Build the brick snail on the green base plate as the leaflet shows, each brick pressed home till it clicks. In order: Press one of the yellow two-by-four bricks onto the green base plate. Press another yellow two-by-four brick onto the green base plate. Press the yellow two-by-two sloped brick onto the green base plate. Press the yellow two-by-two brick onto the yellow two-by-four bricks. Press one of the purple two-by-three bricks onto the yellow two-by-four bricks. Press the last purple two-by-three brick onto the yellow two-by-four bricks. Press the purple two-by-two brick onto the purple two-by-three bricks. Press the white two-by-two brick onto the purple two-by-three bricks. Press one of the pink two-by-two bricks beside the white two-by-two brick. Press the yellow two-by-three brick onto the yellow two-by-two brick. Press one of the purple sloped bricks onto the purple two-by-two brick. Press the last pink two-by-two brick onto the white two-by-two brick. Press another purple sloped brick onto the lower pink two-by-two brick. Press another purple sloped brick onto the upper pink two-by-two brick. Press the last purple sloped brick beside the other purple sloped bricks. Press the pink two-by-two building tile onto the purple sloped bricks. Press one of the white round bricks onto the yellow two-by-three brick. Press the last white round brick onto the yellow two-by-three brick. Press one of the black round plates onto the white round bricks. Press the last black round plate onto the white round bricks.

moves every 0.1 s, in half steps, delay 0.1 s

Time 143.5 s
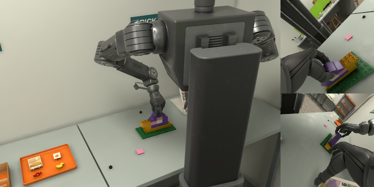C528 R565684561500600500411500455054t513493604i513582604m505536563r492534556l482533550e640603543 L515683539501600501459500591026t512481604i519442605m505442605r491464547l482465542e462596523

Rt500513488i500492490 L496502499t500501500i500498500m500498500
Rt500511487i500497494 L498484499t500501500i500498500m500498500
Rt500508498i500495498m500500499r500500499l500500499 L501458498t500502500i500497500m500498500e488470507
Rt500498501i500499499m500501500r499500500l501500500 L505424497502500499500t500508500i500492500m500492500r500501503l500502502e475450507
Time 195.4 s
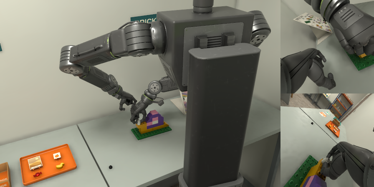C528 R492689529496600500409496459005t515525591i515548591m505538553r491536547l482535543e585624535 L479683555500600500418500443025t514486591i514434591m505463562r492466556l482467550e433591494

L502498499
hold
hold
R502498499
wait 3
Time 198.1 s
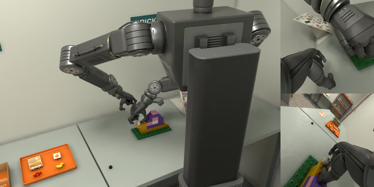C528 R492689529496600500409497459027t513512590i513567591m505537562r492534554l481533548e585624535 L479683555500600500418500443025t514486591i514434591m505463562r492466556l482467550e433590494

R504450499r500500501l500500501
R506420500l500500501
R512398502501498498500l500500501
R522384502
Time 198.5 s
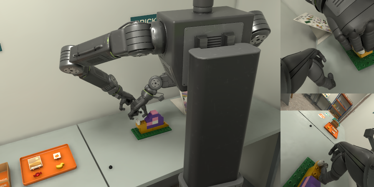C528 R493678530496600501409497459027t513512590i513567591m505537562r492534555l482533549e588622538 L479683555500600500418500443025t514486591i514434591m505463562r492466556l482467550e433590494

R536386505499496498500 L506500502500498500500
R564410509496496501500 L514510517500488500500
R592442515495496503500 L524522532499476502500
R607480517496496499500 L532530547499466502500
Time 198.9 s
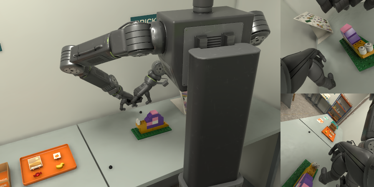C528 R499664531496600500410497457027t513512590i513567591m505537562r492534555l482533549e593618543 L479684556500600500420500440025t513486591i514434591m505463562r492466556l482467550e433591495

R611508519500496494500 L536534555499462502500e547500574
R604520516500496492500 L539534558500460500500
R592522513 L541536560502458499500
R571524509 L539538560502456499500
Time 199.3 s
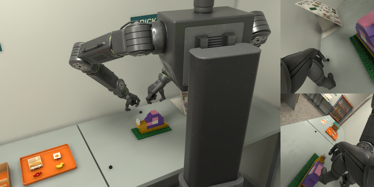C528 R516664534498600500410498456027t513512590i513567591m505537562r492534555l482533549e609617545 L485690565500600499434499425025t513486591i514434591m505463562r492466556l482467550e440592506

R546530505 L534540560502454501500
R524526503 L532540560502454501500
R512516502501500498500 L533542558501454502500
L527542548501460502500
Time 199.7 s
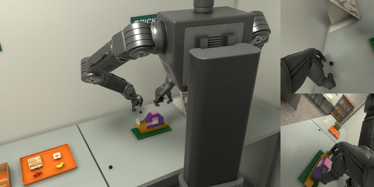C528 R524668535499600499411499455027t513512590i513567591m505537562r492534555l482533549e617616544 L492698577500600499457500410025t513486591i514434591m505463562r492466556l482467550e451609505

L519540533501468502500
L509530517502480501500
hold
hold
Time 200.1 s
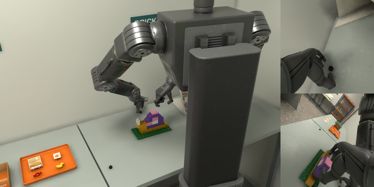C528 R524669536500600500411500455027t513512590i513567591m505537562r492534555l482533549e617616544 L494703582500600500470500405025t513486591i514434591m505463562r492466556l482467550e459616505

hold
hold
hold
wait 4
L500506500t500495500i500505500
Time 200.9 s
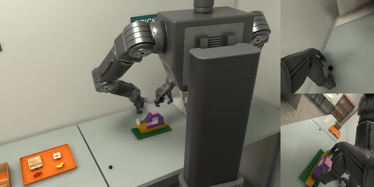C528 R524669536500600500411500455027t513512590i513567591m505537562r492534555l482533549e617616544 L494703582500600500470500404025t513486591i514434591m505463562r492466556l482467550e460616505

L500512500
L500518500i500505500
L502520501i500505500
L502516499i500505500
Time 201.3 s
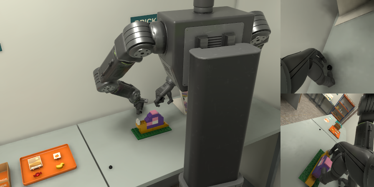C528 R524669536500600500411500455027t513512590i513567591m505537562r492534555l482533549e617616544 L494706582500600500470500404018t513482591i514440591m505463562r492466556l482467550e461617506

L501512498t501499500i501505500
Lt501497500i501505500
L501504496t501496499i501505500
L501506496t500496500i500504501
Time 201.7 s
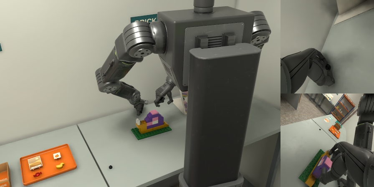C528 R524669535500600500411500455027t513512590i513567591m505537562r492534555l482533549e617616544 L494707582500600500470500404012t514479590i515447591m505463562r492466556l482467550e463618506

Lt500496500i500504501
L501506496i500504501
L501508496t500497500i500504501
Lt500501500i500500501
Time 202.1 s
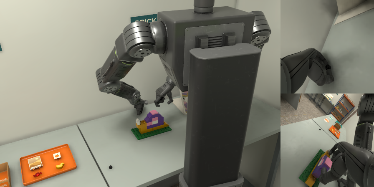C528 R525669535500600500411500455027t513512590i513567591m505537562r492534555l482533549e617616544 L494707582500600500470500404007t514476590i515450591m505463562r492466556l482467550e463618507

L499510496t500498499i500502499m500500499r500500499l500500499
Lt501496499i501503499m500500497r500500497l501500498
L500510494
Lm500500497l501500498
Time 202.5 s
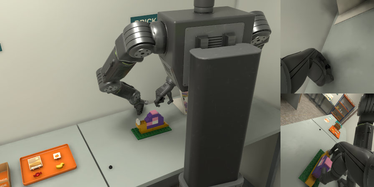C528 R524669535500600500411500455027t513512590i513567591m505537562r492534555l482533549e617616544 L494708583500600500470500404005t514475589i516451590m505463560r492466554l482467549e464618507

L502506494m500500497r500500498l500500498
L502484494
L500458492498504499500
L501422490498508499500t500497499i500506498m500500497r500500498l500500498
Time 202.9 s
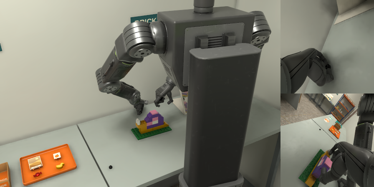C528 R524669536500600500411500455027t513512590i513567591m505537562r492534555l482533549e617616544 L494706582500600500470500405005t515474590i516450591m505463557r492467552l482467546e462617506

L499392483499516498500t500496499r500500498
L498382466499522498500r500500498e413430484
L498384445499528496500m500500498r500499498l500499498e411424476
L494406417499530498500t500495498m500499498e414428460
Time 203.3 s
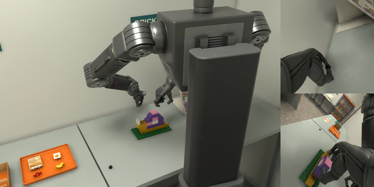C528 R524669535500600500411500455027t513512590i513567591m505537562r492534555l482533549e617616544 L494691579501600500462500407005t515475590i515451591m505463554r492467550l482467545e452611504

L492428393499532498500
L487454377499534498500
L485470368498536499500r499499499l500499499
L484486364500534500500
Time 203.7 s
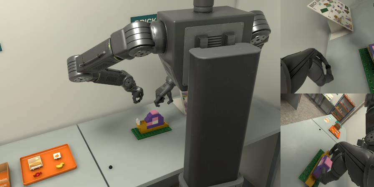C528 R524669535500600500411500455027t513512590i513567591m505537562r492534555l482533549e617616544 L492679563502600500446501416006t514475590i515451591m505462553r492466548l482466543e438600495

L490496366499532502500
L497508376499526502500
L505516393499520502500r500499499
L508528419499514502500
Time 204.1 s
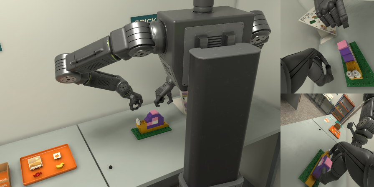C528 R524669535500600500411500455027t513512590i513567591m505537562r492534555l482533549e617616544 L490678542500600500433500426006t514475590i515451591m505462553r491465547l482465542e431595483

L508532444500510500500
L505524468
hold
hold
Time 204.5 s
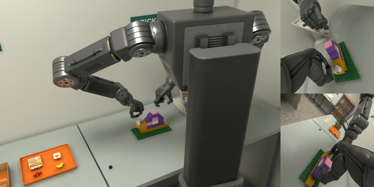C528 R524669535500600500411500455027t513512590i513567591m505537562r492534555l482533549e617616544 L491683533500600500429500430006t514475590i515451591m505462553r491464547l482465542e430596477

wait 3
L502500499
hold
hold
L503504497502500499500
L502508494505500497500
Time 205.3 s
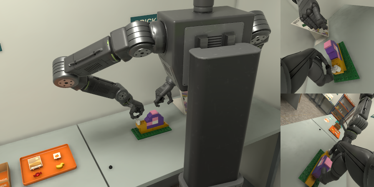C528 R524669535500600500411500455027t513512590i513567591m505537562r492534555l482533549e617616544 L491683533500600500429500430006t514475590i515451591m505462553r491464547l482465542e430596477

L501512496
L502510499504500499500
L504508501
L503504503
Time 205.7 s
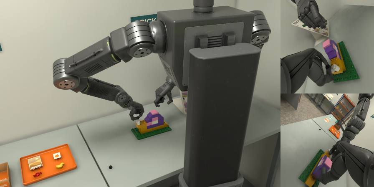C528 R524669535500600500411500455027t513512590i513567591m505537562r492534555l482533549e617616544 L492685533501600503429503430006t514475590i515451591m505462553r491464547l482465542e430598476

L502502501
L501500498
L501504496
L501506498
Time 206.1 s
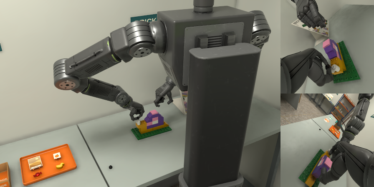C528 R524669535500600500411500455027t513512590i513567591m505537562r492534555l482533549e617616544 L492686533501600503429503430005t514474590i515451591m505462553r491464547l482465542e431598476

hold
hold
hold
Lt501497499i501504498
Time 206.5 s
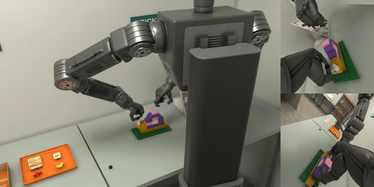C528 R524669535500600500411500455027t513512590i513567591m505537562r492534555l482533549e617616544 L491686533501600503429503430005t514474590i515451591m505462553r491464547l482465542e431598476

Lt500499500i500502500
Lt500501500i500499500
Lt500502500i500499500
Lt500502500i500498499
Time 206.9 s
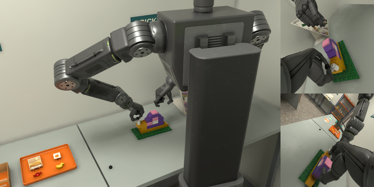C528 R524669535500600500411500455027t513512590i513567591m505537562r492534555l482533549e617616544 L491686533501600503429503430006t515475590i515449592m505462553r491464547l482465542e431598476

Lt500503500i500498500
Lt499504500i499496500
Lt499503500i499495500m500500501r500501501l500500501
Lt500501500m500501505l500501503
Lr500501505l500502505
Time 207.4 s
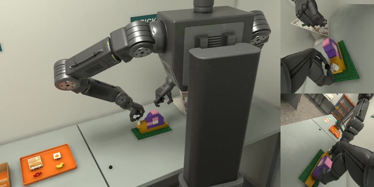C528 R524669535500600500411500455027t513512590i513567591m505537562r492534555l482533549e617616544 L491687533501600503429503430014t514479590i514444591m505462553r491465547l482465543e431598476

Lm500500505r500501504l500501504
L502496499m500500505
L502494499r500502503l501500501
L502486499498500501500m500501503r500501503l501500501
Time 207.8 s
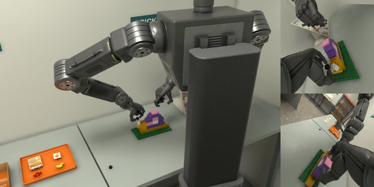C528 R524669535500600500411500455027t513512590i513567591m505537562r492534555l482533549e617616544 L491686533501600503429503430013t514479590i514443591m505463560r492466552l481467547e431598476

L501480498494500505500r500500502l501500501
L501476498m500500501r500500501l500500501
L501476498495500503500r500499501l500500501
Ll500500501
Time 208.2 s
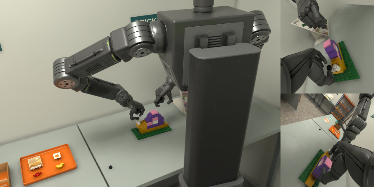C528 R524669535500600500411500455027t513512590i513567591m505537562r492534555l482533549e617616544 L491684533500600501429500430013t514479590i514443591m505464562r492467554l482467548e430597477

L502490499l500500501
Lr500500501
hold
hold
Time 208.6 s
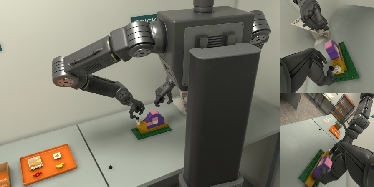C528 R524669535500600500411500455027t513512590i513567591m505537562r492534555l482533549e617616544 L491682533500600499429499430013t514479590i514443591m505463562r492466555l482467549e429595477

Lt500498501i500502501
Lt500496501i500505501
hold
Lt500496500i501506500
Li501506500
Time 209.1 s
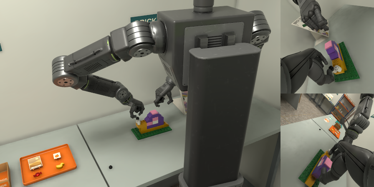C528 R524669535500600500411500455027t513512590i513567591m505537562r492534555l482533549e617616544 L491682533500600499429499430007t514475591i515448592m505463562r492466556l482467550e429595477

Lt500498500i501506500
Lt500498500i501506500
Lt500497500i501506499
Lt500497500
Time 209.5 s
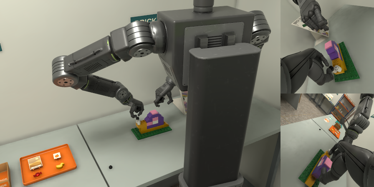C528 R524669535500600500411500455027t513512590i513567591m505537562r492534555l482533549e617616544 L491682533500600499429499430001t514473591i516454593m505463562r492466556l482467550e429595477

Lt500496500
L501500498t500495500
Lt500495500
Lt500495500
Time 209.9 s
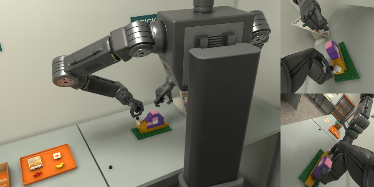C528 R524669535500600500411500455027t513512590i513567591m505537562r492534555l482533549e617616544 L491682533500600499429499430000t514468591i516458592m505463562r492466556l482467550e429595477

L502500499t500499499i500501499
Lt500497498i500503498m500500498r500500499l501500499
L502504499m500500497r500500498l501500498
L502506499t501497498r500500497
L503510497m500500497l500500498
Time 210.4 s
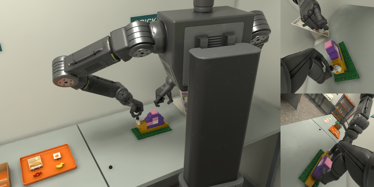C528 R524669535500600500411500455027t513512590i513567591m505537562r492534555l482533549e617616544 L491683533500600499429499430000t514467591i516458591m506463560r492466554l482467548e430596477

L503512497r500500498
L502510499r500499498
L501510498t501495498i501505498m500500499l500499499
Li501505498m500500497r500500498l500499498
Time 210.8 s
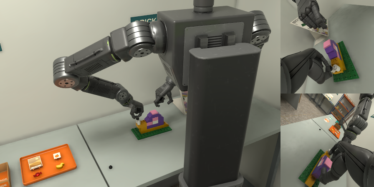C528 R524669535500600500411500455027t513512590i513567591m505537562r492534555l482533549e617616544 L491684533500600500429499430000t514467590i516458591m506463558r492466552l482467547e430596477

L501506498r500500498
Lr500500498l500499498
Lm500500498r500499498
Ll500499498
Lm500499498r500499498
L501504498t500497499i500502499m500499500r500500499
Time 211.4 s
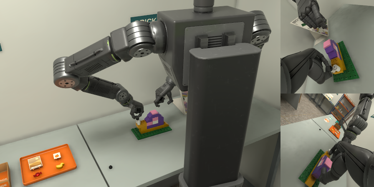C528 R524669535500600500411500455027t513512590i513567591m505537562r492534555l482533549e617616544 L491684533500600500429500430000t514467590i517458591m506463553r492465548l482465543e430597477

L501500498t500506502i499492501m500500503r500500502l500500501
L501494498t499516501i497480501m500501507r500501506l500501504
L501486498t499519501i497478501m500500506r500501505l500502504
L500474492t499519500i498483500m500500505
L503460482t500509500i499492500m500500503r500500502l500500502
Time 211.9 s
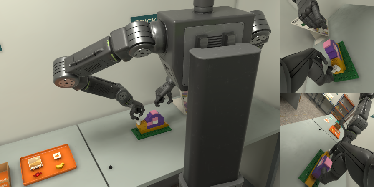C528 R524669536500600500411500455027t513512590i513567591m505537562r492534555l482533549e617616544 L491684533500600499429499430014t514479591i514442592m506463559r492466552l482466546e430596477

L506470458498502499500t500503500i500498500r500500503l501501503
L507498429497506497500
L501528404492512493500t500499500
L488546392488518490500
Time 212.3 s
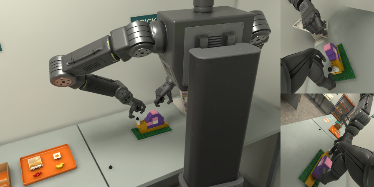C528 R524669535500600500411500455027t513512590i513567591m505537562r492534555l482533549e617616544 L492680526500600499428499431026t513487591i514435592m506463562r492466555l482467550e428593471

L477550389489520488500
L467550386493522488500
L459548386497524489500
L453546386502524492500
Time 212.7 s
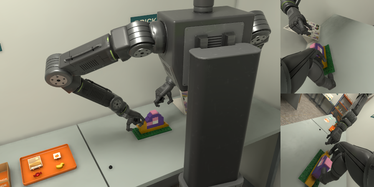C528 R524669535500600500411500455027t513512590i513567591m505537562r492534555l482533549e617616544 L488688507507600493420501440025t513487591i514435592m506463562r492466556l482467550e426589469

L448544388507524498500e494484500
L444540387510524501500
L439534390511522505500
L431526396510518509500e497494441
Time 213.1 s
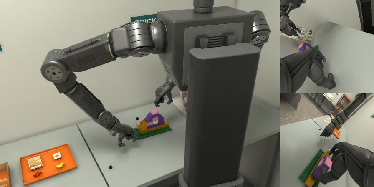C528 R524669536500600500411500455027t513512590i513567591m505537562r492534555l482533549e617616544 L481694491508600496414505450025t513487591i514435592m506463562r492466556l482467550e425587469

L427522407507512512500e498490437
L427520422503508511500e499490448
L440524442501504511500e501500469
L457530462e505514491
